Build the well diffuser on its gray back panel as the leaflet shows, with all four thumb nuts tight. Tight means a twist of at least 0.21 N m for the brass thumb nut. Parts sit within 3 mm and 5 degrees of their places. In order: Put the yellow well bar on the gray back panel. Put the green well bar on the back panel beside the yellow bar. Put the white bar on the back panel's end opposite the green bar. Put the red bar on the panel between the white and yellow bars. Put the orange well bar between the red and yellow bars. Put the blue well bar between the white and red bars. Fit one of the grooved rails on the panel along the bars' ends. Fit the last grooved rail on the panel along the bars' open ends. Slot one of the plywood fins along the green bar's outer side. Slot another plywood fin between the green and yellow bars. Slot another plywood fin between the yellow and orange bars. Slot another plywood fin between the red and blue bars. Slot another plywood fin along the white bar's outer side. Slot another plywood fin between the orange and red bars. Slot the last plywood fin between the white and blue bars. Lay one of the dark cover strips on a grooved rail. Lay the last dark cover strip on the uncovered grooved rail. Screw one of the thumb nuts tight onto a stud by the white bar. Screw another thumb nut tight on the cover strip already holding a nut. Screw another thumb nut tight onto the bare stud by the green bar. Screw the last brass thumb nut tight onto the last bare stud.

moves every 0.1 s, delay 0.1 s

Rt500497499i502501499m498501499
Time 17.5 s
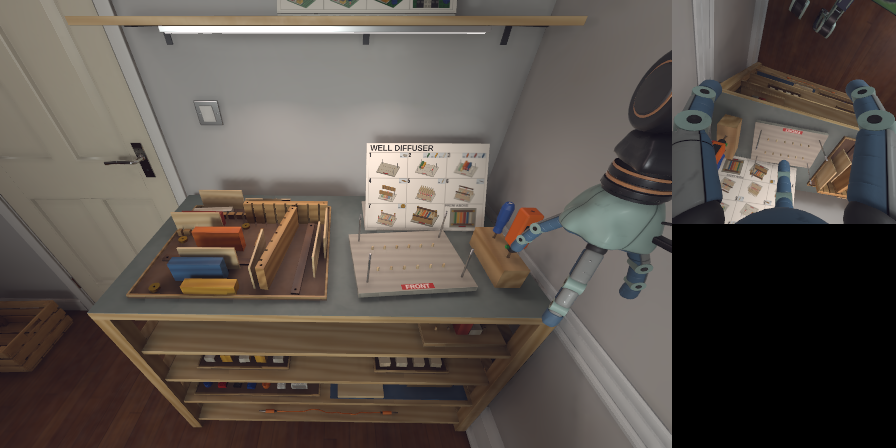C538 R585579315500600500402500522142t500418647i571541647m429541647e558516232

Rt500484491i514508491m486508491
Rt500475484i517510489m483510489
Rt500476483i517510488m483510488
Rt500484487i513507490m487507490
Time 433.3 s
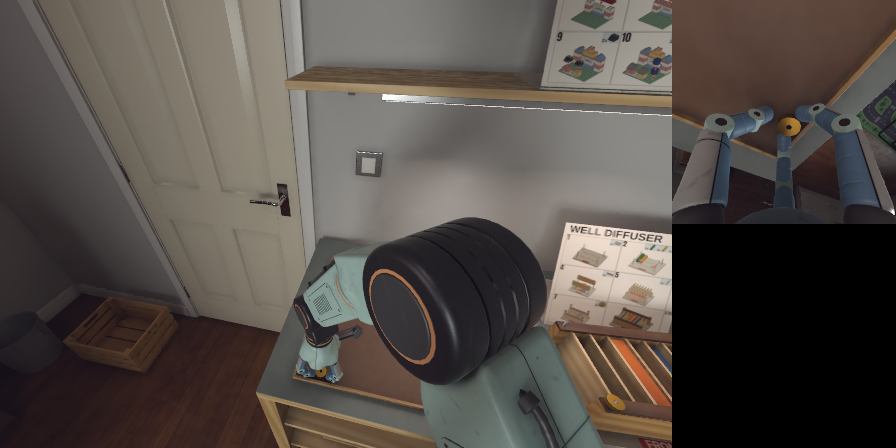C538 R493677327500600500483500402028t500479646i520511647m481511647e524546283

Rt500504501i500501500m500500499
Rt500504500i500501499m500500499
Rt500505500
Rt500506500
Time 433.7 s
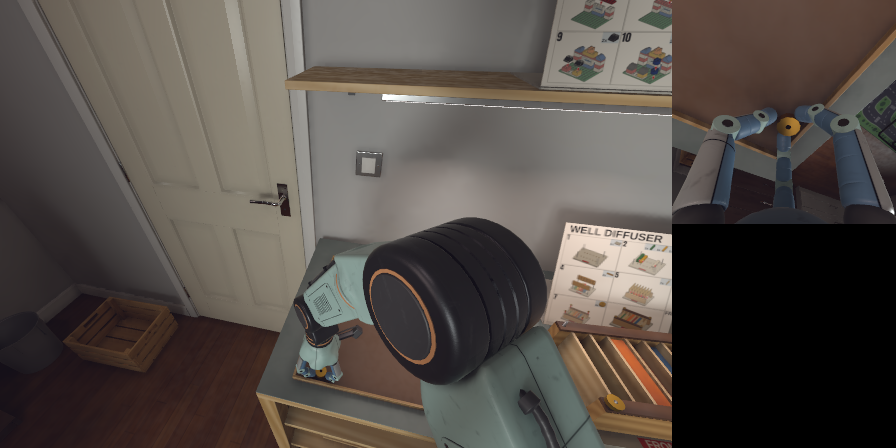C538 R493677327500600500483500402025t500484647i520512646m480511647e524546283

hold
Rt500505500i501500500
Rt500502499i496497499m504498499
Rt500505497i492495497m509495497
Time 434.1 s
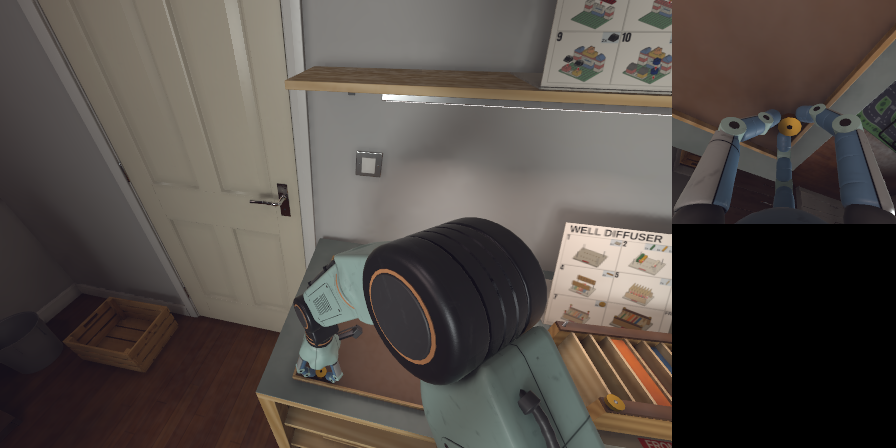C538 R493677327500600500483500402024t500488647i521512646m480511647e524546282

Rt500507495i488493494m512493494
Ri489494495m511494495
R500496500
R501492500t500506497m510496496
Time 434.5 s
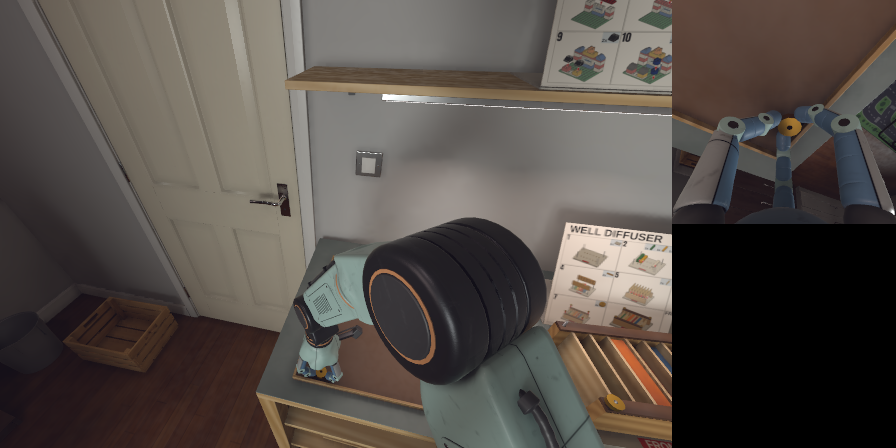C538 R493676327500600500483500402021t500488646i519511646m482510646e524545282

R505490501
R511489502500501500500m511496495
R521490502500503500500
R531491503500505500500
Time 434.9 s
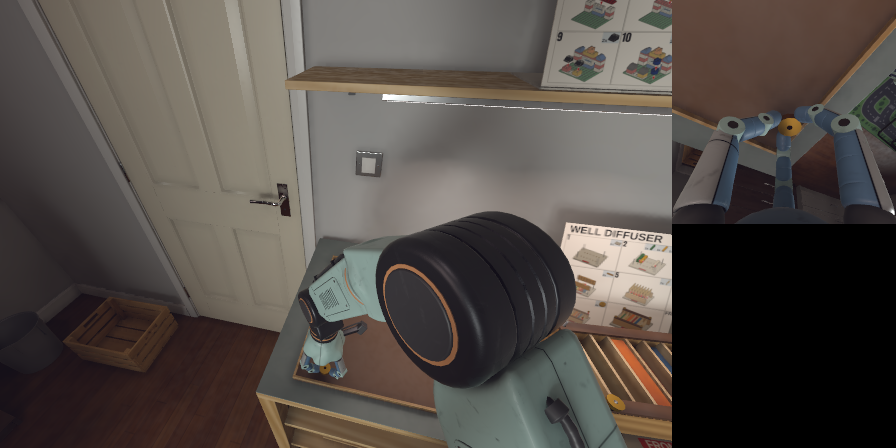C538 R498672328500600500481500402021t500488646i519511646m482510646e528542280

R540490504500506500500
R547489505500507499500
R549489505500507499500
R549489505500508500500
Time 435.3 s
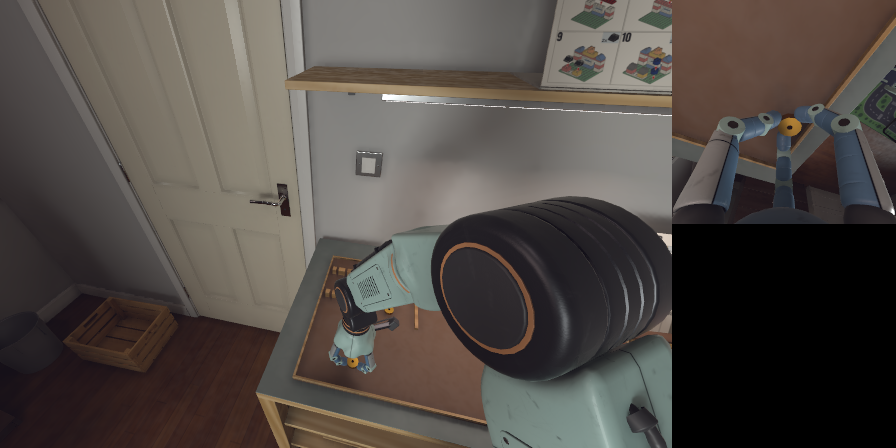C538 R518667330500600500471500404021t500488646i519511646m482510646e539537279

R550489505500508500500
R551489505499507499500
R550488505499507499500
R549488505500507499500
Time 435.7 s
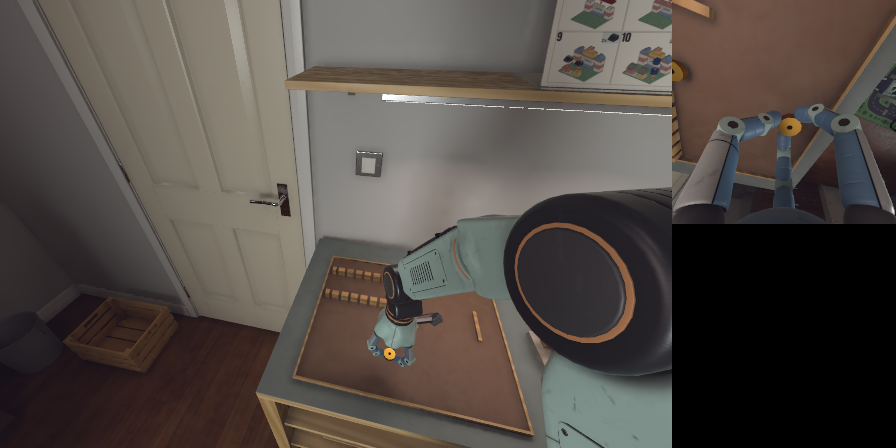C538 R543661333499600500458499409021t500488646i519511646m482510646e550533276

R550488505500507499500i488495495m511497495
R551489505500508499500
R550489506500508499500
R550488506500507499500i489496496
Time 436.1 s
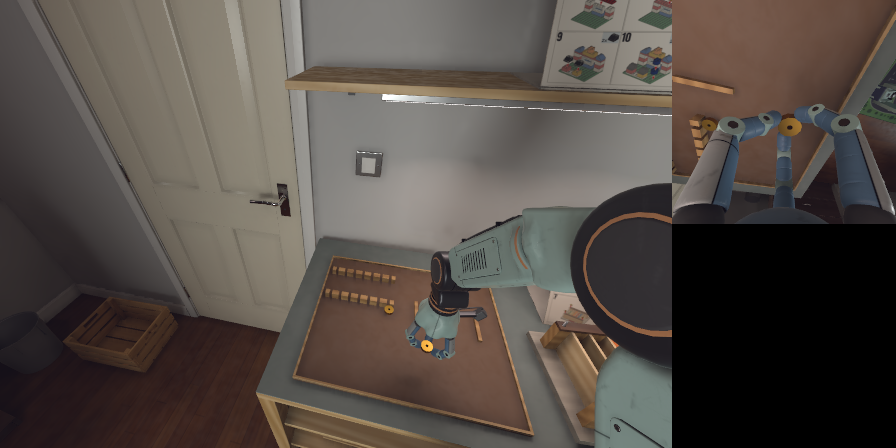C538 R565656335499600500448500414021t500488646i519511646m482510646e560532274

R550488505500507499500
R551488505500508499500
R550489505500508499500i488495495
R550489505500507499500
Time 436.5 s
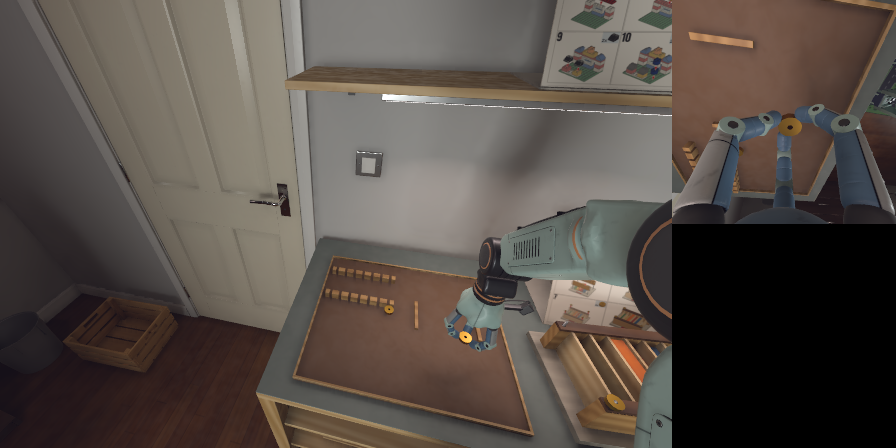C538 R588651338500600500439500421021t500488645i520512646m482511646e568532273

R550489505500507499500
R550489505500508499500
R550489505500508499500
R550488505500507499500
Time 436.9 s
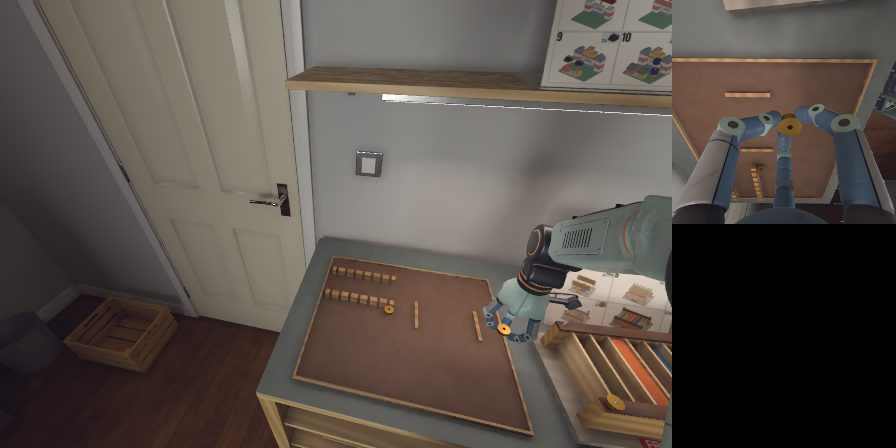C538 R610646340500600500430500429021t500488645i520512646m482511646e577535274

R550489505500507499500
R549489505500507499500
R547489505500507500500
R542490505500506500500t500505498i487495494m511496496
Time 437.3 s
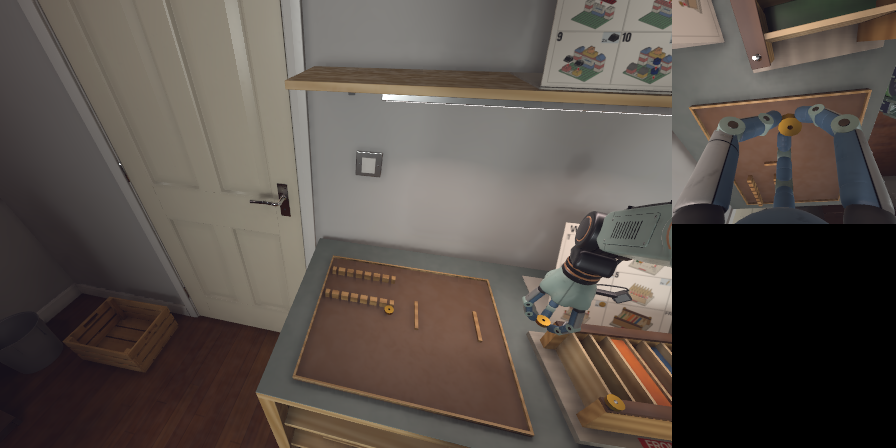C538 R629642342500600500423500436021t500488645i520512646m482511646e587540276

R534492504500505499500
R526494502500504499500
R519496501500503499500
R513497502500502500500
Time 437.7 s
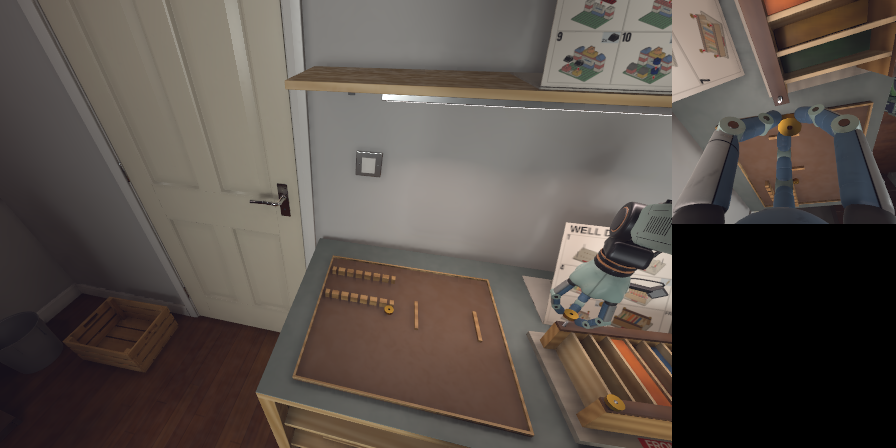C538 R642639343500600500419500441021t500488646i519512646m482511646e593545278

R507499501
R502499500501501499500
hold
hold
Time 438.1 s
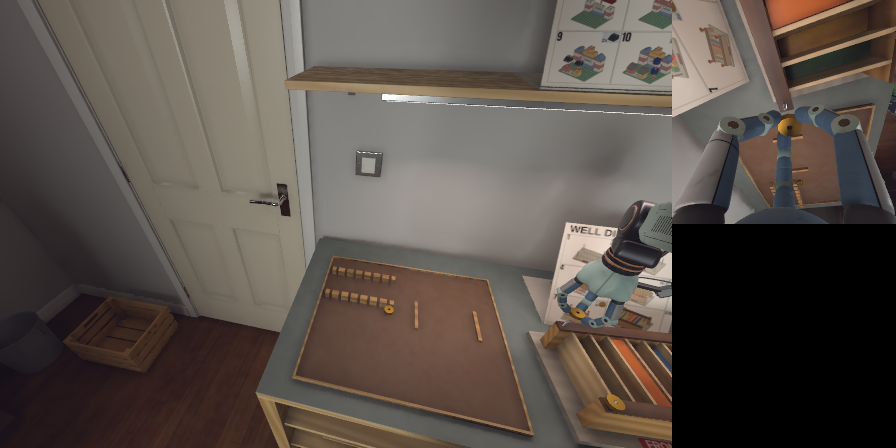C538 R643638343501600500419501442021t500488646i519512646m482511646e594545277

hold
hold
R501508502500500501500
R502515504
R502515504499500501500
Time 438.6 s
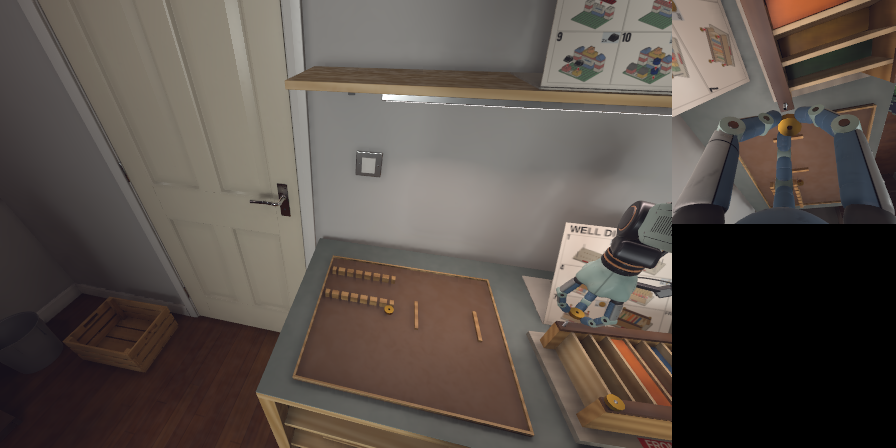C538 R643641344500600500419500442021t500488646i519512646m482511646e595548279

R501513502
R500510500
R500507500
R500505500
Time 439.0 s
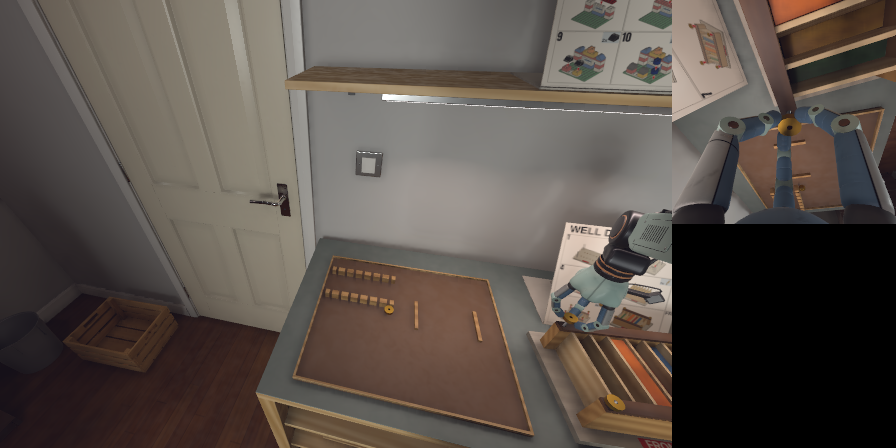C538 R644646345499600499419499442021t500488646i519512646m482511646e596550280

R500505500
hold
hold
hold
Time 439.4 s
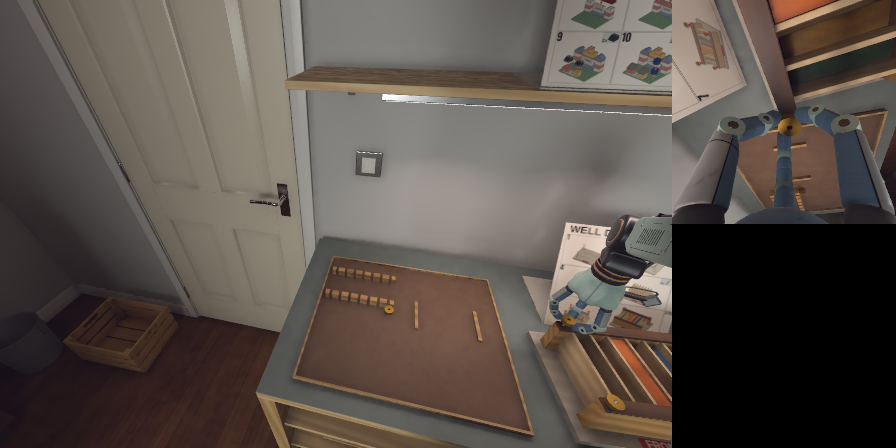C538 R644648345500600499419499442021t500488646i519512646m482511646e596550281

R500502500
R500504500
R500504500
R500503500t501504498m512496495
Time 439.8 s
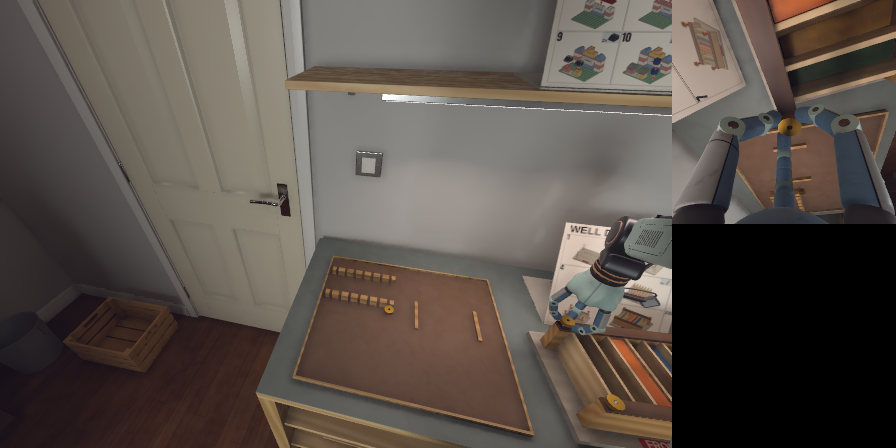C538 R644649345499600499419499442021t500488646i519512646m482511646e597551281

R500502500
R500501500
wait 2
R500500500t500502499i494498498m506498498
R500499500t500500501i500500501m501500500
R497499498t500498500i502501500m498501500
R494499496t500496500i503502500m497502500
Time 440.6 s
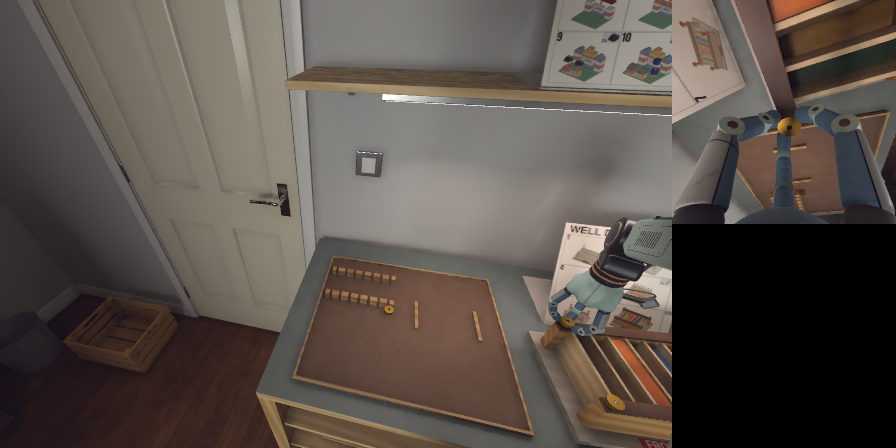C538 R643649344500600500419499442024t500485647i520512646m481510646e596550281

R495500496t500485499i509506500m491506500
Rt500483498m491506500
Rt500483498i505502500m494503500
Rt500494500i501500500m498501500
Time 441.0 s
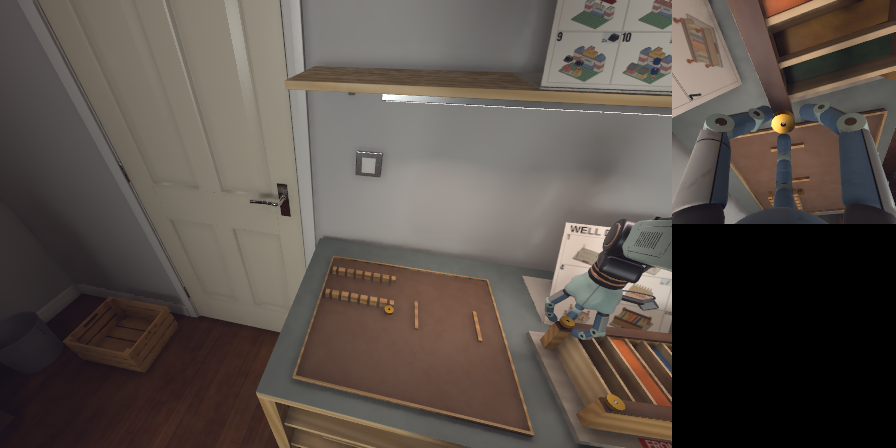C538 R642649343500600500419499442048t500468646i528517646m473516646e596549280

Rt500501501i499499500
hold
hold
R500499500t500510500i491494500m510494500
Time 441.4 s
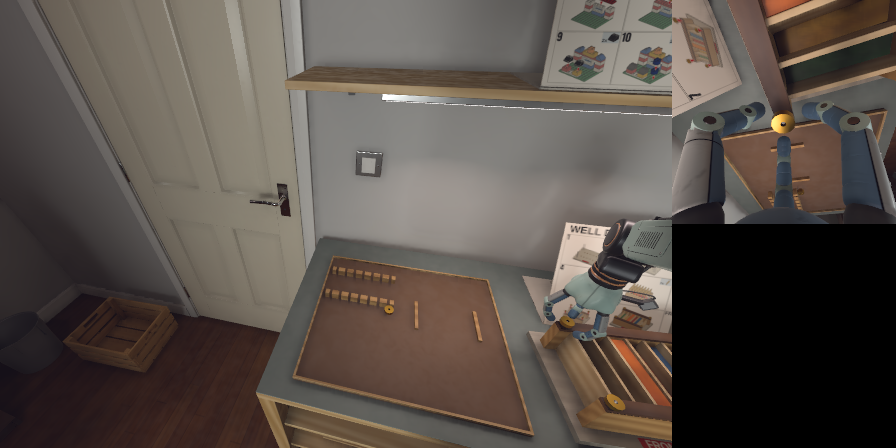C538 R642649343500600499419499442047t500469647i527516646m473516646e596549280

R500498500t500512500i490494500
Rt500512500i490494500m510494500
R500499500500503500500t500502499i498499499m502499499
R500500500500522500500t500504498i495497498m505497498
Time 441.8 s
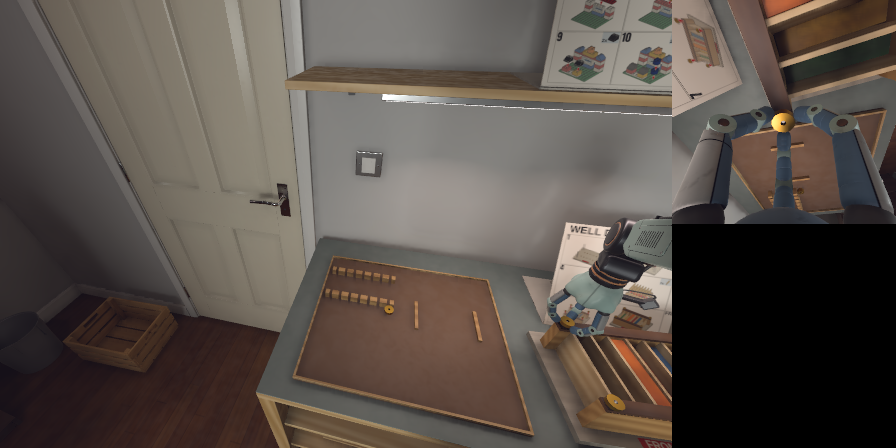C538 R642648343500600500415499447026t500478647i518510646m482510646e596549280

R500500500500543500500t500507497i492496496m508495496
R500500500500552499500i491495496
R500500500500553499500t500507497i491496496m508495496
R499500500500554500500i491497496
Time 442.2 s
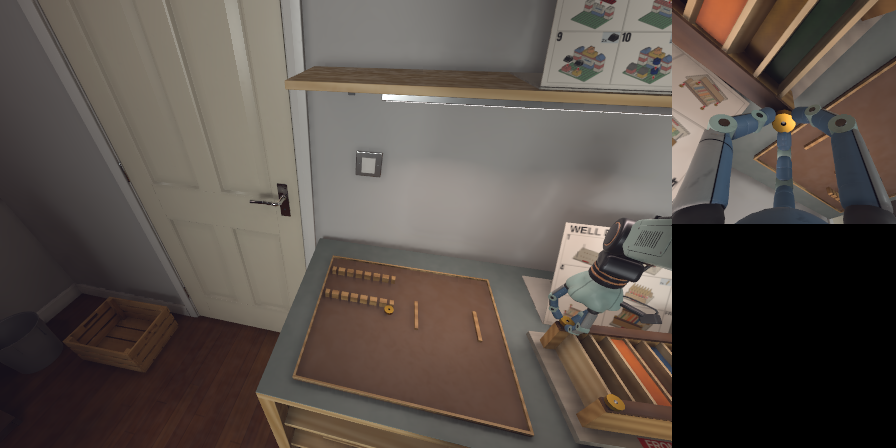C538 R642648343500600499402500522022t500480646i517508645m484510645e595549280

R500500500500553500500
R500500500500554499500
R499500500500553499500m508494496
R500500500500553500500
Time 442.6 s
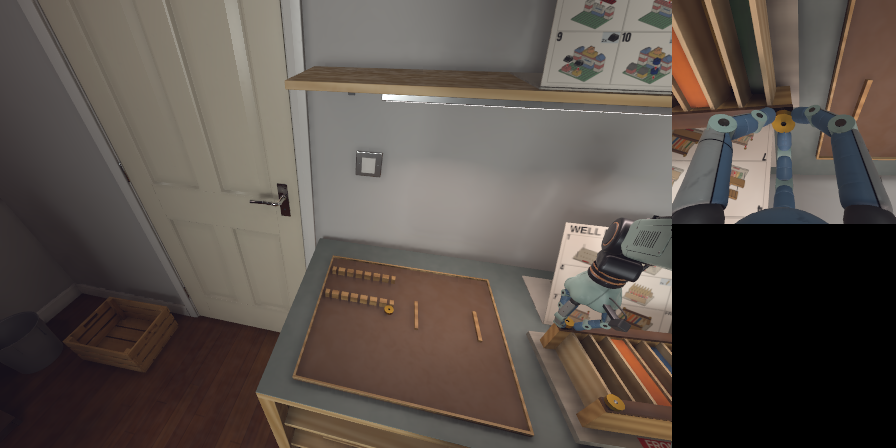C538 R642649344501600499450501586022t500480646i516509645m484510645e595549280

R500500500500553500500
R500500500500553500500
R500500500500553500500
R500500499500554500500
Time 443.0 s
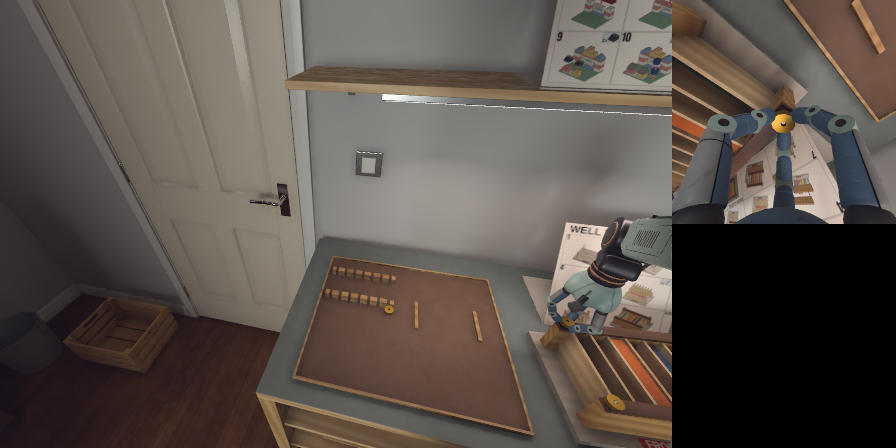C538 R642649344500600498528502596022t500481646i516509645m484510645e596550281

R500500499500554499500
R499500500500553499500
R499500500500553500500
R500500499500554500500
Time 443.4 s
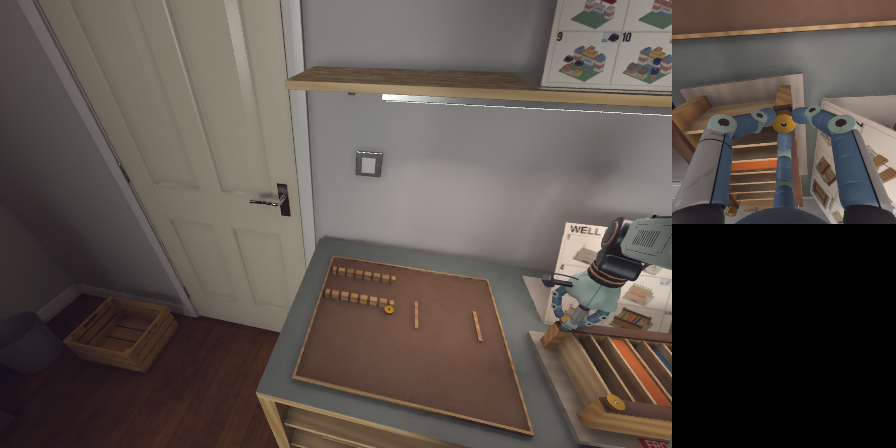C538 R642649344499600498589501545022t500481645i517509645m484510645e596550281

R500500499500553500500
R499500500500553500500t500505498i491498496
R499500500500553499500
R499500499500554499500
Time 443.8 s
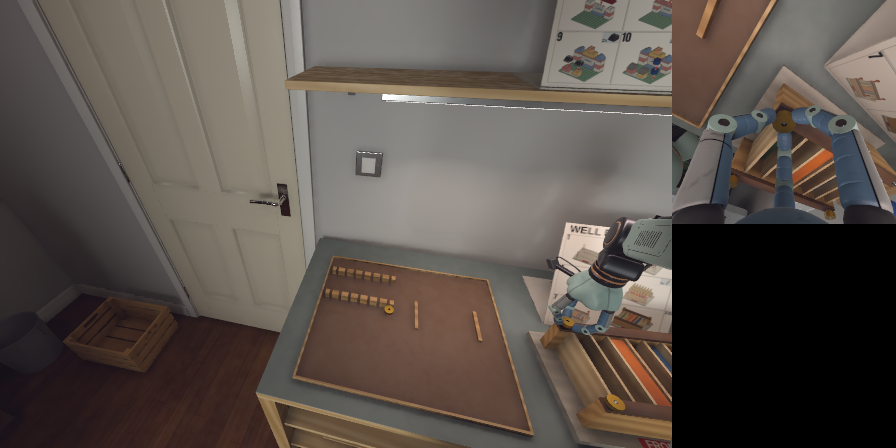C538 R642649344499600498597501476022t500481645i517510645m484510645e596550281

R499500499500553500500
R500500500500552500500
R500500500500554500500
R499500499500554499500
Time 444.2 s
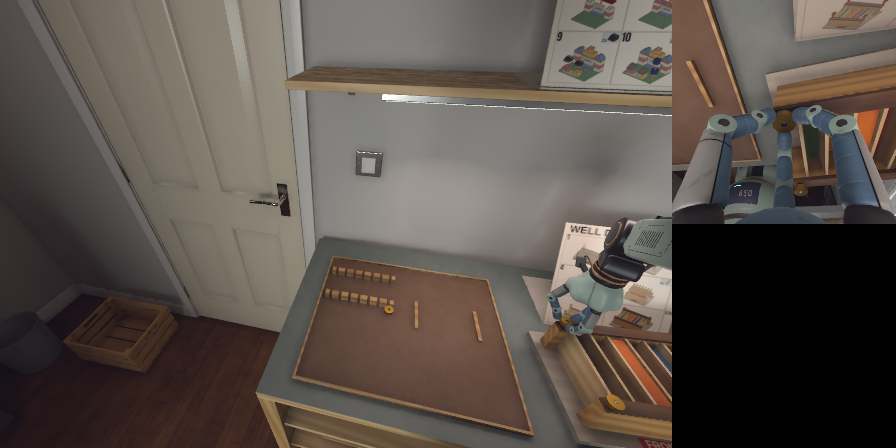C538 R642649344498600499549500413022t500481645i517510645m484510645e596550280

R499500500499554499500
R499500500500553500500
R499500500500550500500
R499500500500530500500
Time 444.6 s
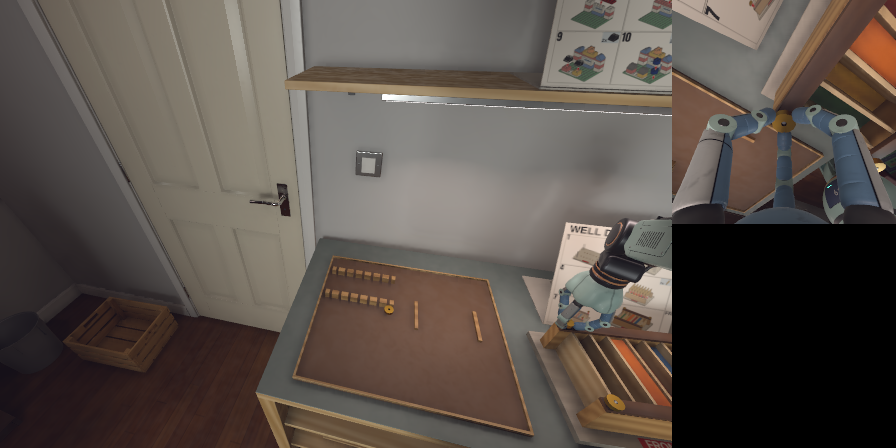C538 R642649344499600500472499404022t500480646i517509645m484510645e596550280

R499500500500510499500
hold
hold
R499499500t500504499i492499498m506495497
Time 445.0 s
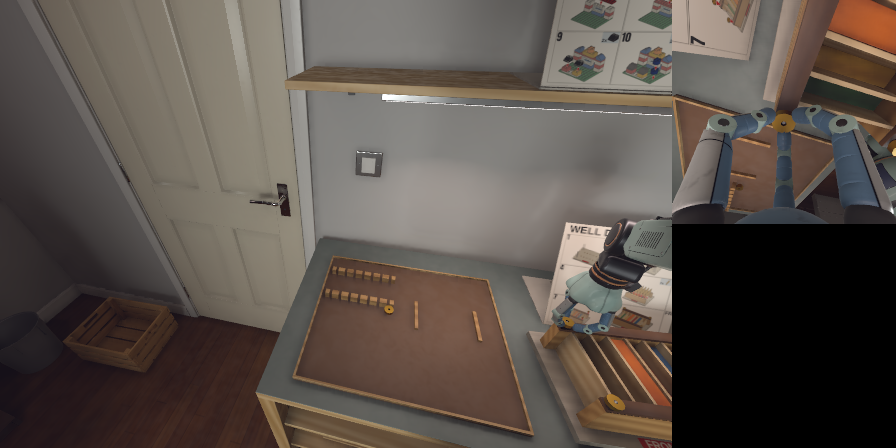C538 R642649343499600500463500407022t500480646i517509645m484510645e596549280

R499497500500496501500t500501499i497500499m502498499
R499498500500477501500t500499500i501500500m499501500
R500498500500457500500t500497500i503501500m497502500
R500499500500448500500i503501500
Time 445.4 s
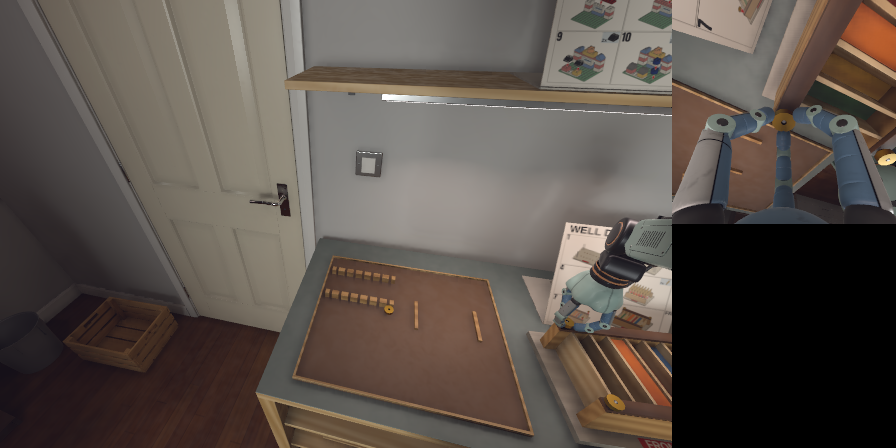C538 R642648343499600499497499400026t500479646i518510646m483510646e596549280

R500500500500447500500
R500500500500447501500
R500500500500447501500m499501500
R500500500500446501500t500498500i501501500m498501500
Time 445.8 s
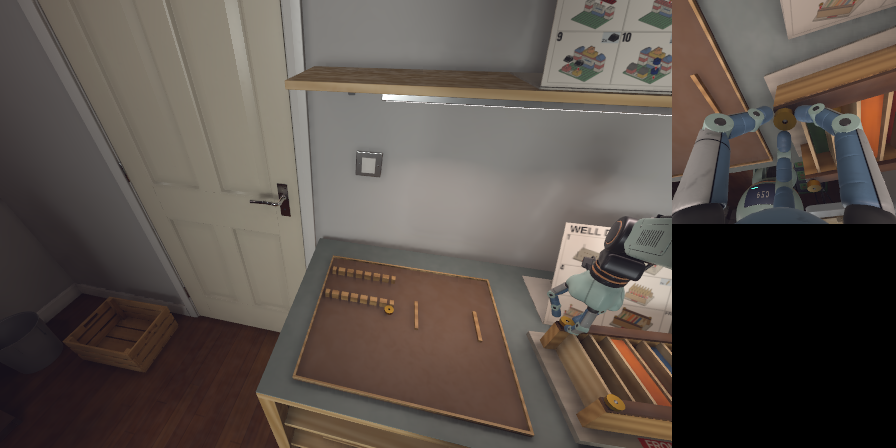C538 R642648343498600499577500436030t500477646i520511646m481512646e596550280

R500500500500446500500m497501501
R500500500500447500500i502501501
R500500500500447501500m498501501
R500500500500446501500t500499501i501501501
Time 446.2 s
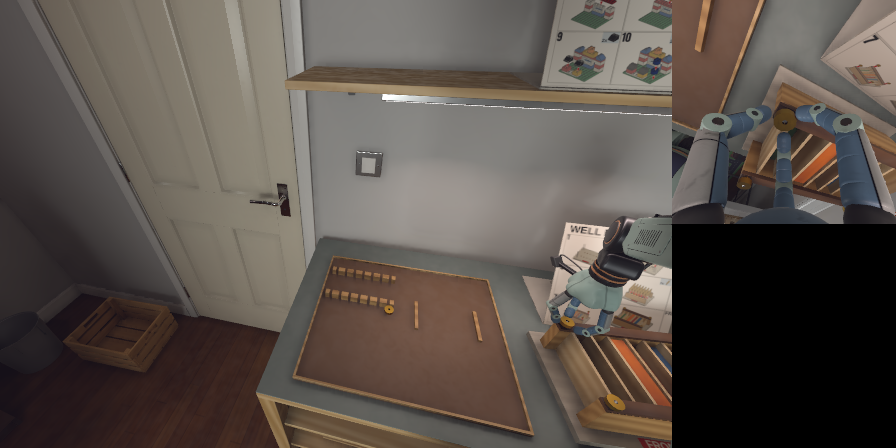C538 R642648344499600498599501512034t500475646i522512647m478512646e596550281

R500500500500447501500
R500500500500446501500
R500500500500446500500
R500500500500447500500
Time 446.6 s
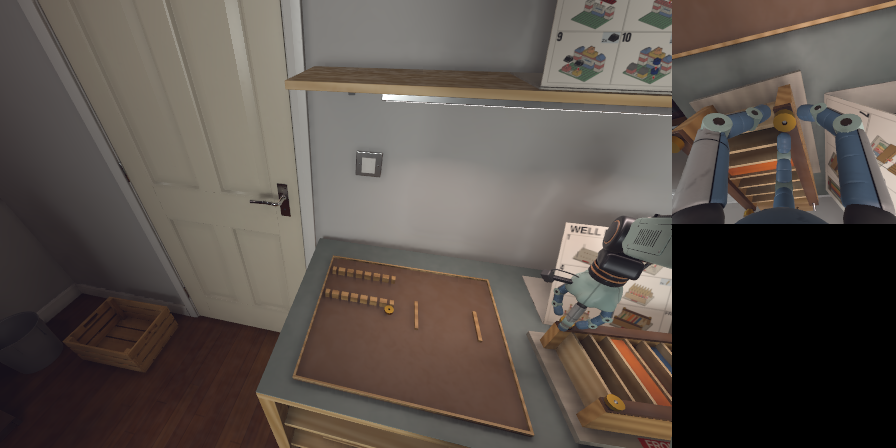C538 R642648343500600498559502581036t500474647i522513647m478513647e595549280

R500500500500447501500
R500500500500447501500
R500500500500446500500
R500500500500447500500
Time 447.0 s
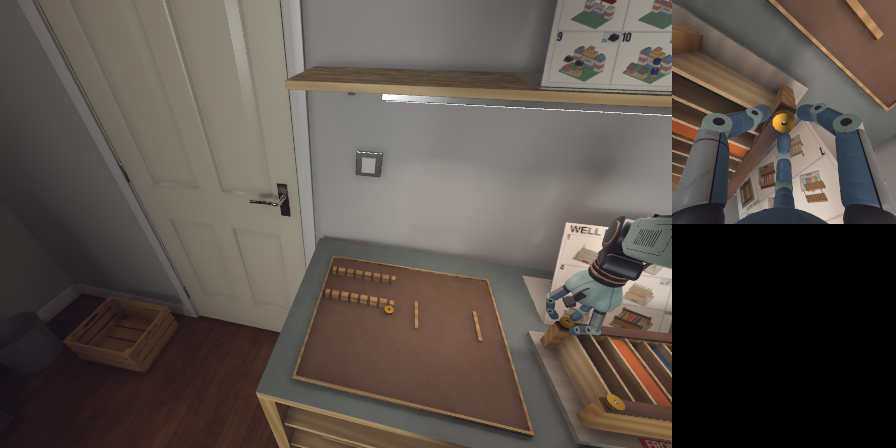C538 R642648343501600498481502598036t500474647i522513647m478513647e595549280

R500500500500447501500
R500500500500448501500
R500500500500448500500
R500500500500447500500
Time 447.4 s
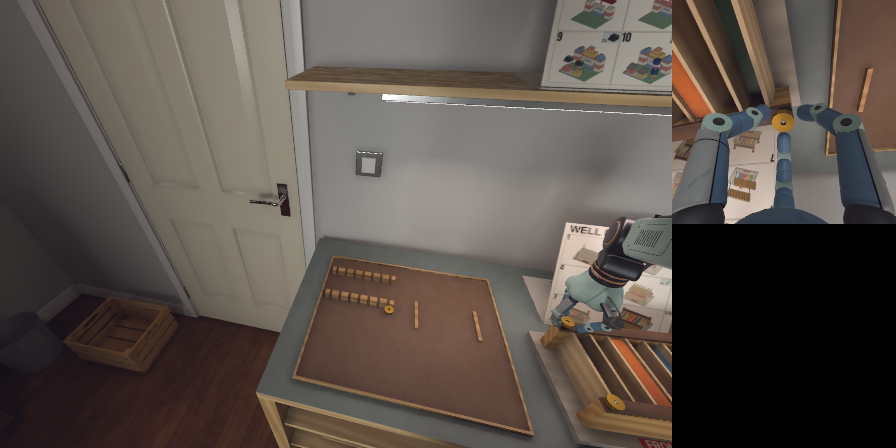C538 R642648343500600499422501563036t500474647i522513647m478513647e595549280

R500500500500446500500
R500500500500447501500
R500500500500446501500
R500500500500447500500
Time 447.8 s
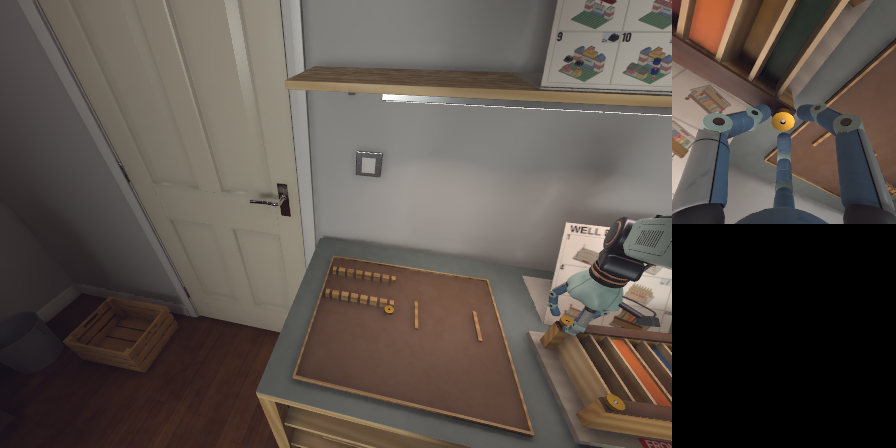C538 R642648344500600500401499485036t500474647i522513647m478513647e595549280

R500500500500451500500
R500500500500470500500
R500500500500489500500
R500500500
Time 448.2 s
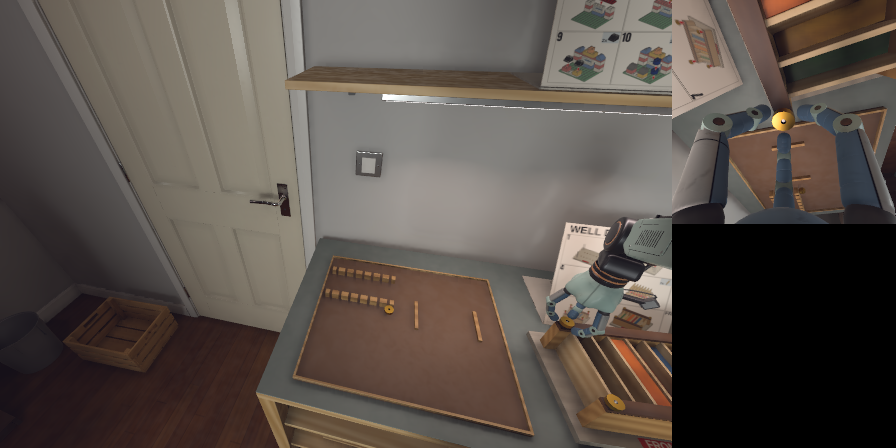C538 R642648344500600499419499441036t500474647i522513647m478513647e595549280

hold
Rt500506500i495497500m504498500
R500502499
R500503499t500506500i495497500m504497500
Rt500501500i495497500m504497500
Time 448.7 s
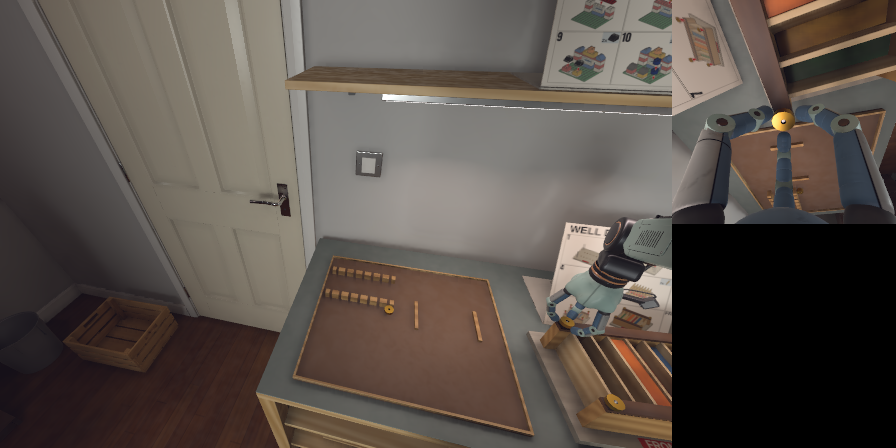C538 R642649343500600500419500441027t500479647i518510647m481511647e595549280

R500501500500504500500m504497500
R500501500500523500500t500504499i498499499m502499499
R500501500500543500500t500508497i494497496m505497497
R500500500500551500500t500511495i490495494m508495495
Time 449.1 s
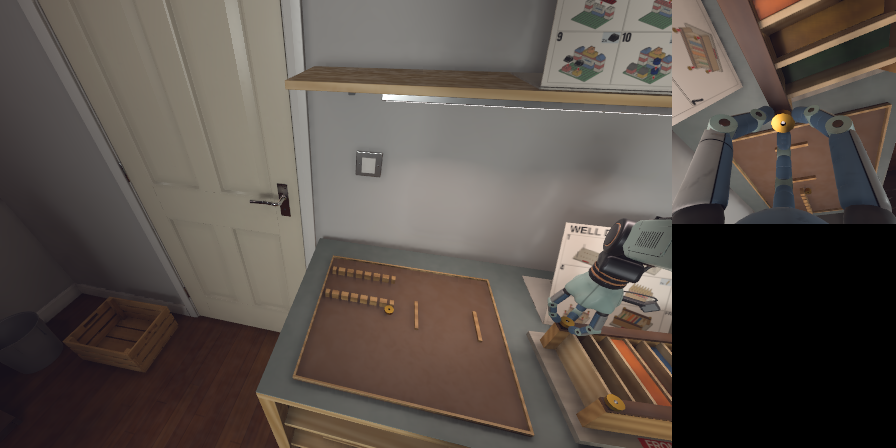C538 R642649343500600500407500463024t500479647i517509647m483510647e596549280

R500500500500553499500t500510495i488495494m510493494
R499500500500554499500
R499499500500553500500t500508497
R500499500500553500500i489496495
